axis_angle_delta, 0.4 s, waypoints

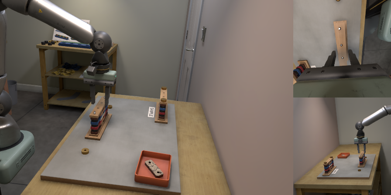R 83 -387 127, 0 0 -100, 3 100 0, 41. Base. Camera -752 -579 501, 93 2 -38, 5 -99 8

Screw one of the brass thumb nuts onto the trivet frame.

position: -6.4 0.1 1.6; rotation: 0.00 0.00 1.00 13.6; gripper: 3.8
base: 0.0 0.0 0.0
